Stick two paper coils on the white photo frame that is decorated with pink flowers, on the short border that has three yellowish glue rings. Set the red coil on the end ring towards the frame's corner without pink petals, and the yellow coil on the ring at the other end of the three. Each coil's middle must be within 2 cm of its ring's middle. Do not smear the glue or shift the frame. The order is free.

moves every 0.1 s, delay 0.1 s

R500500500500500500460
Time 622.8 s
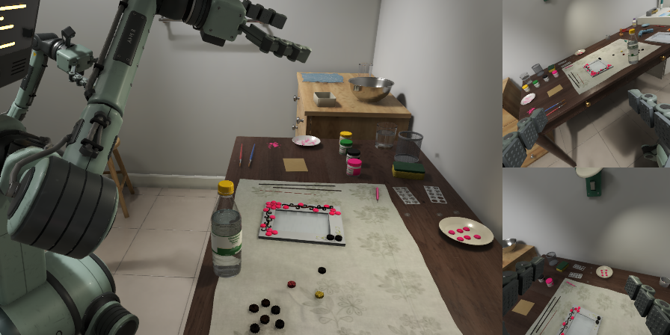C525 R523519429589532533524529407116e459549339 L413559520586536464458510410116e312607550

R501505496499499502460
R504513491496497504460
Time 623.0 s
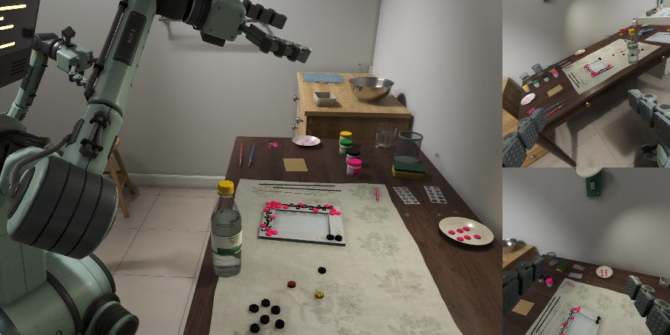C525 R523520428589532533524529407116e459549339 L413559520586536464458510410116e312607550

R505524485494496506460
R504534481493495508460
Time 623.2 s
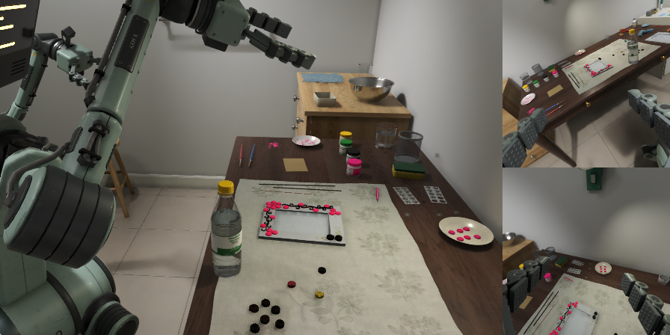C525 R524523426587536534526527407099e458551338 L413559520586536464458510410116e312607550

R502541478492494509460
R500547478491494509460
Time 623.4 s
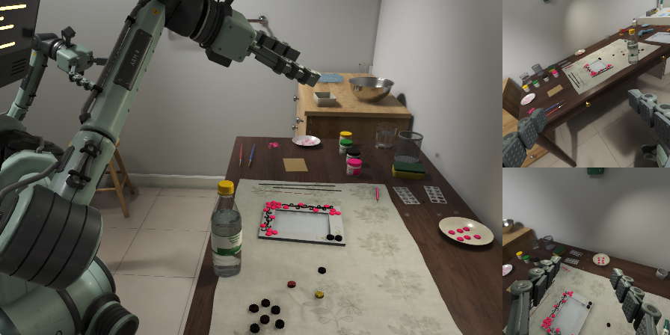C525 R525532421583544536528523407071e455555335 L413559520586536464458510410116e312607550

R498549479491494509467
R497550479491494510500
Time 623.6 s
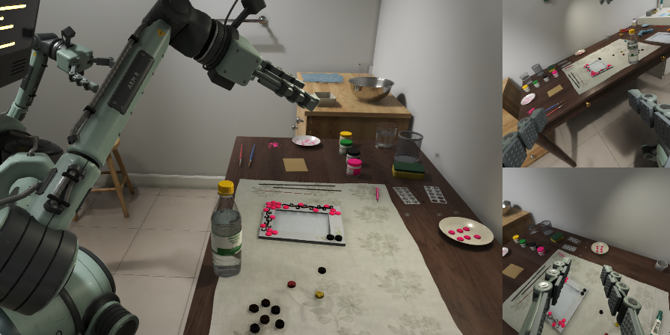C525 R525542417578551537531519407041e450559331 L413559520586536464458510410116e312607550

R496550480491494510500
R496551482491494510500
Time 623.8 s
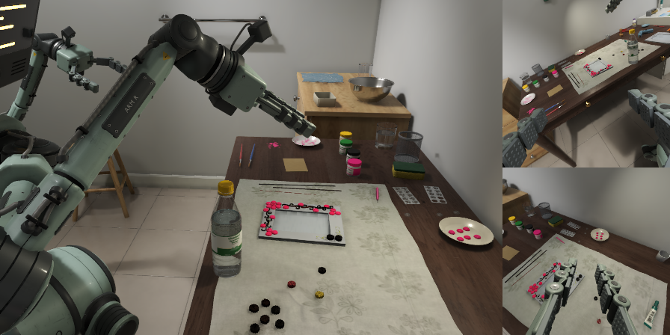C525 R524553412572559537535515407031e444562328 L413560520586536464458510410116e312607550

R496550483492494509500
R496551484491494509500
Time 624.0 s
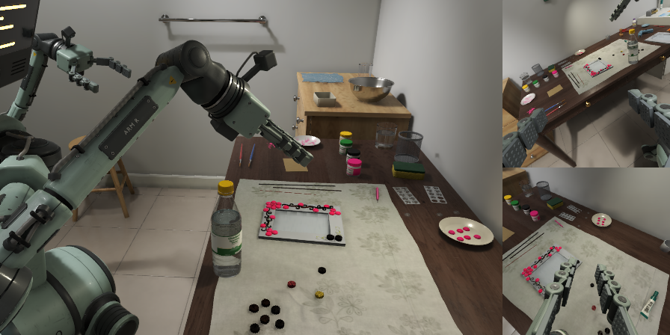C525 R523565408566566536538512408031e439564326 L413560520586536464458510410116e312607550

R496552485491494510500
R497552487491494510500
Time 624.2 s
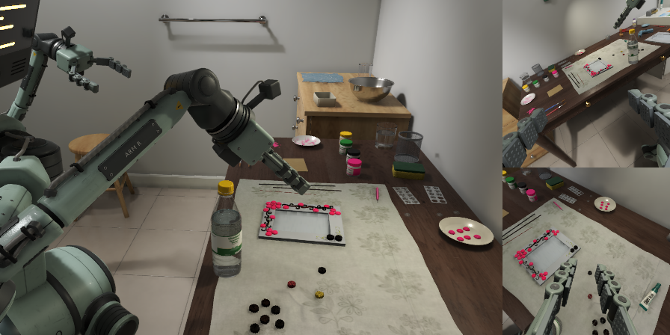C525 R523576405560572535542508410031e435565325 L413559520586536464458510410116e312607550

R498552488491494509500
R498552490491494509500e501500500
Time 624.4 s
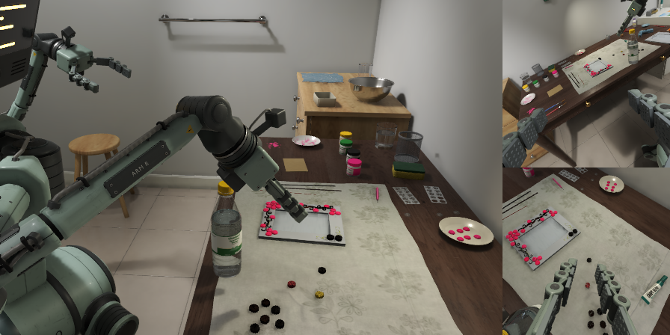C525 R522588402552579532546506411031e433566324 L413559520586536464458510410116e312607550

R499549493492494509500e507499502
R501545496492494509500e512497503
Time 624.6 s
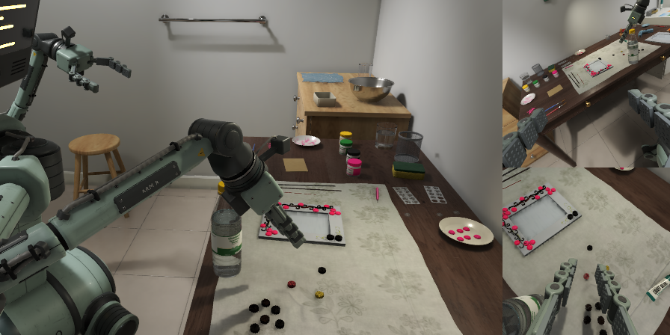C525 R522599400545584530550503414031e433566324 L413559520586536464458510410116e312607550

R502537498492495508500e515496504
R502528500493496506500
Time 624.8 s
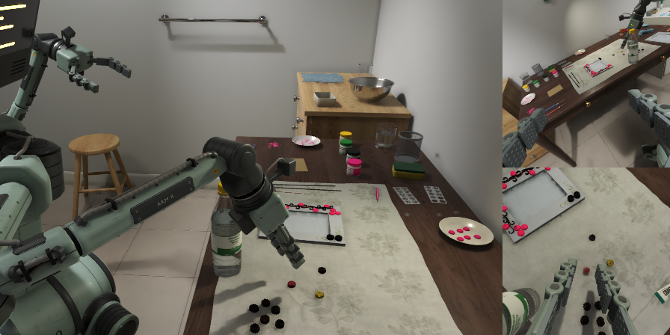C525 R522609399539588526554502416031e436565325 L413560520586536464458511410116e312607550

R501516500496497504500
R500506500
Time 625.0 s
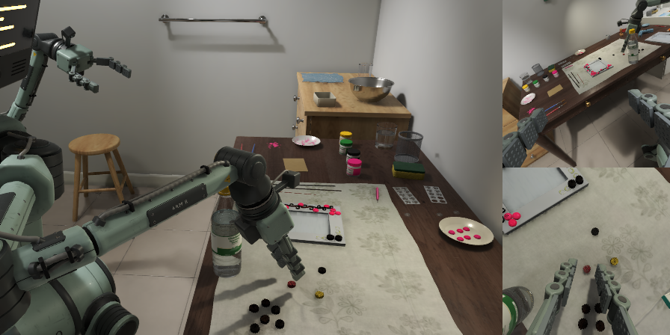C525 R522614399534591523556500417031e439564326 L413560520586537464458510410116e312607550

hold
hold
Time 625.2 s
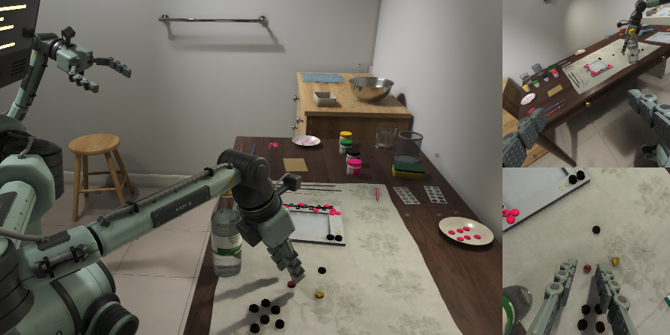C525 R522615399533591523557500418031e440564327 L413559520586536464458510410116e312607550

hold
R502501500
R503502500
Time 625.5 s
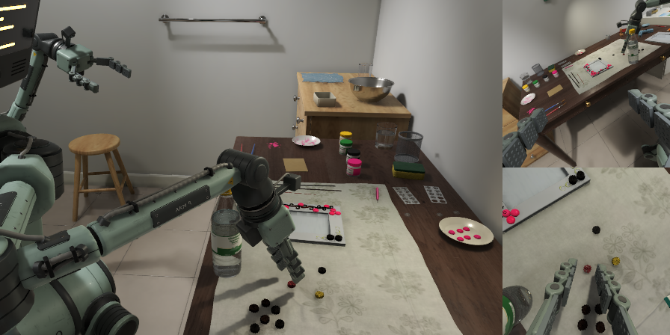C525 R522615399533591523557500418031e440564327 L413559520586536464458510410116e312607550

R504503500
R503503500
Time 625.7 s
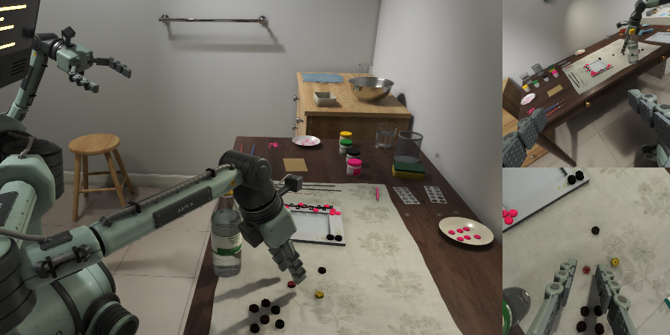C525 R523616399533591523557500418031e441564327 L413560520586536464458510410116e312607550

R502504501
R502504500
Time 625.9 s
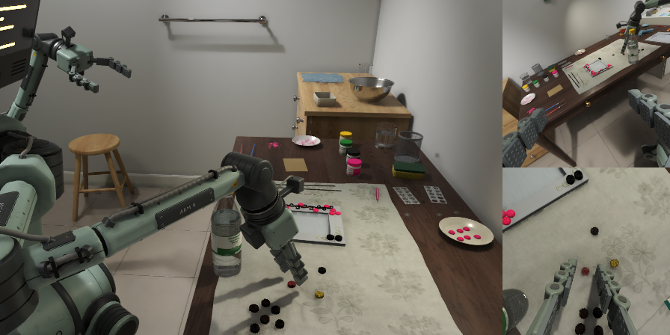C525 R524616399533591523557500418031e441564327 L413560520586536464458510410116e312607550

R501505500
R500505500
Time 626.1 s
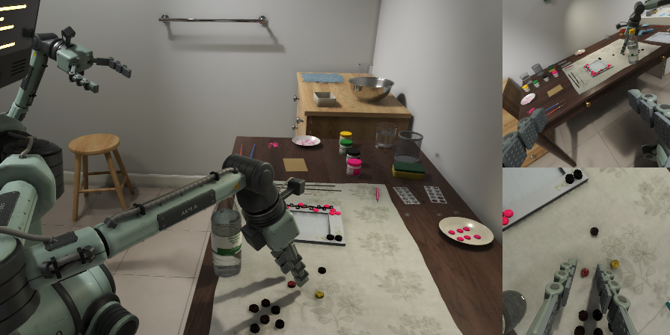C525 R524617399533591523557500418031e442564327 L413560520586536464458510410116e312607550

R500505500
R500505500
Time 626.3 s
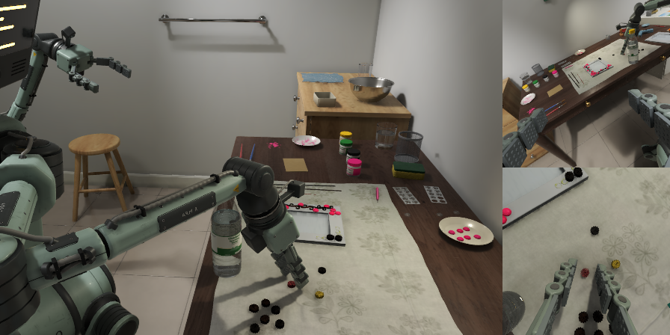C525 R524619399533591523557500418031e442564327 L413560520586536464458510410116e312607550

R500506500
R499506500
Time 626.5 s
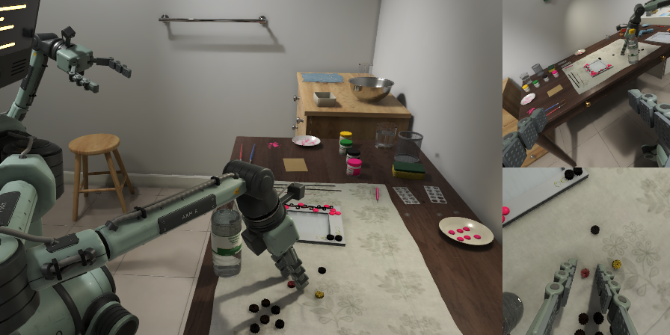C525 R524620399533591523557500418031e442564327 L413560520586536464458510410116e312607550

R499505500
R500506500
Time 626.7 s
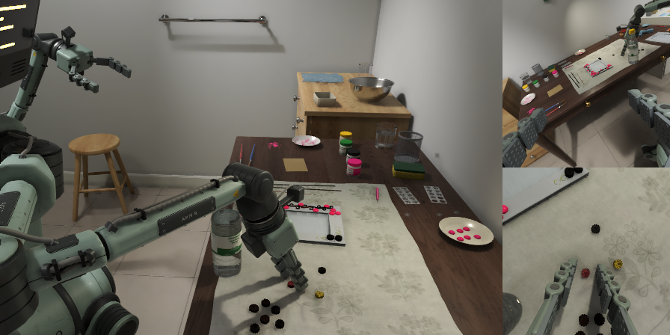C525 R524621399534591523557500418030e442564327 L413559520586536464458511410116e312607550

R500500500
hold
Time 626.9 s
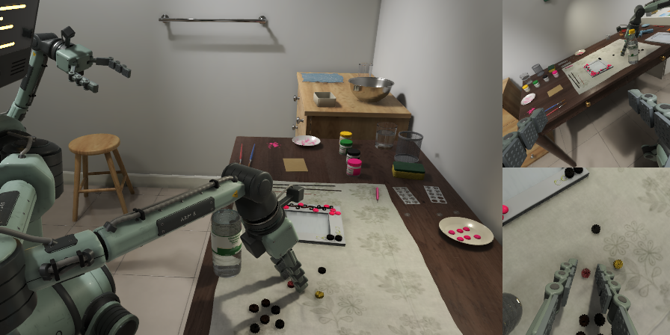C525 R524621399534591524557500418030e441564327 L413559520586536464458511410116e312607550

hold
hold
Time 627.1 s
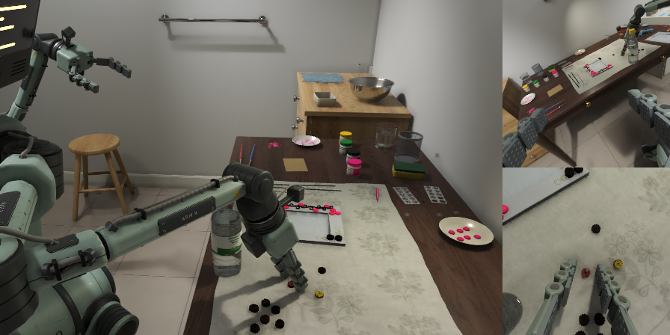C525 R524621399533591523557500418031e441564327 L413560520586536464458510410116e312607550

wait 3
R500499499500500500490
R500499499500500500490
R500499500500500500483
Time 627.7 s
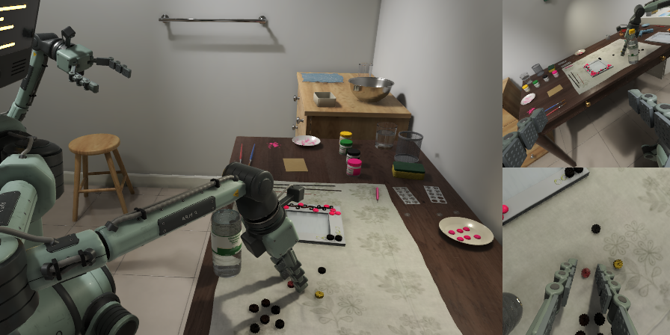C525 R524621399533591523557500418031e441564327 L413560520586536464458510410116e312607550

hold
hold
